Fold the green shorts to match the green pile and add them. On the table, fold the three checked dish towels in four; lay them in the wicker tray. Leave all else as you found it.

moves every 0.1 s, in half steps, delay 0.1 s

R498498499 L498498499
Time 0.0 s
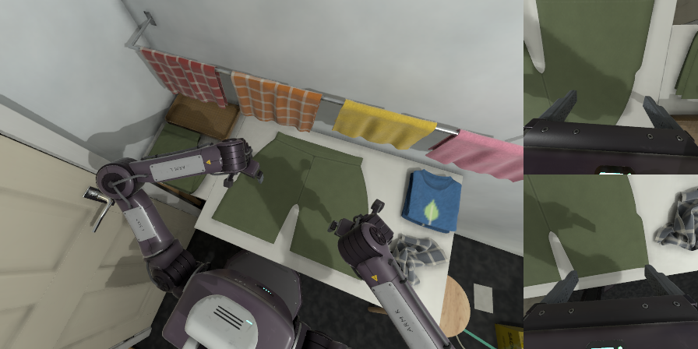C571 R552699261500600500588500453110e573628189 L469710322500600500412500547110e399636297

R498496499 L498496499
R500490497e500490503 L500490497e504490501
R500480497e500480503 L500480497e503480503
R500470497e502472504 L500470497e503472503
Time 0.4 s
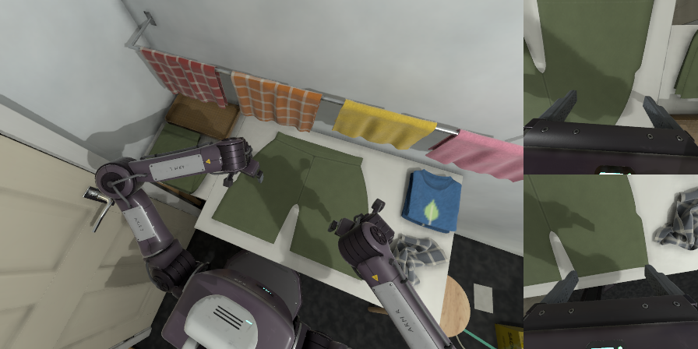C571 R552697261500600500588500453110e573627189 L469709322500600500412500547110e399635296

R498464499e500464506 L498462499e503464503
R498456499e499458504 L498456499e504458501
R498448499e496454505 L498448499e504456498
R498450499e496456505 L500450497e506456500
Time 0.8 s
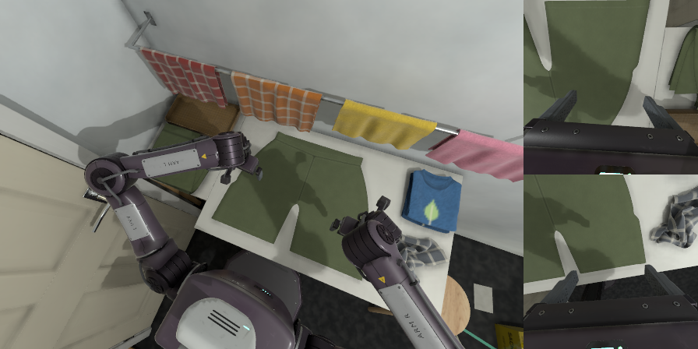C571 R552688261500600500588500453110e573620189 L469700322500600500412500547110e399628296

R497454497e497458503 L500454497e504458501
R498460496e500460503 L498460499e503462503
R500460497e500460503 L498460499e503460503
R498460499e500460506 L500460497e504460501
